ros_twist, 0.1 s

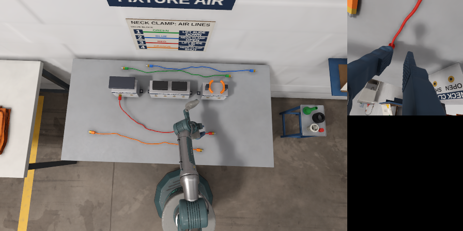R 511 -251 86, -6 -47 -88, 99 -14 1, 24. Base. Camera 440 -49 1310, 16 -6 -99, -33 -94 0

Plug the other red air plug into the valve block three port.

twist: {linear: {x: -0.072, y: -0.108, z: -0.074}, angular: {x: 0.09, y: 0.03, z: -0.43}}
gripper: {position: 0.024}
cmd_vel: {linear: {x: 0.000, y: 0.000}, angular: {z: 0.00}}
